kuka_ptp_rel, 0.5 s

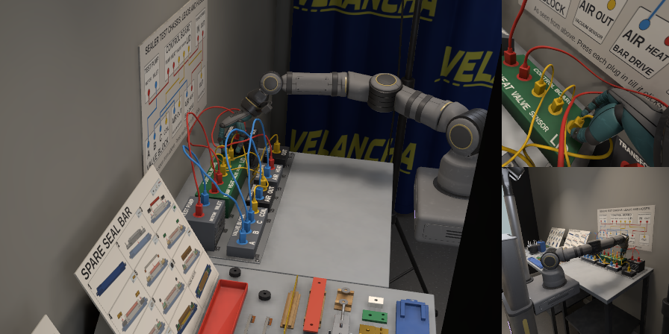R joints 35 80 77 45 -57 52 -4, 695 -35 95, -5 25 -97, 98 18 0, 15, tips 13 20 105, 13 59 105, 6 37 62. Torso joints 575. Base. Camera 313 1800 969, 16 -88 -44, -98 -19 3

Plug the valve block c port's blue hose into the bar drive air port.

PTP_REL {A1 0.08, A2 0.04, A3 -0.22, A4 0.34, A5 0.03, A6 -0.32, A7 0.15}
GRIP(13.8)
SET_thumb({thumb_x -0.1, thumb_y 3.0, thumb_z 0.0})
SET_index({index_x 0.0, index_y -2.6, index_z 0.0})
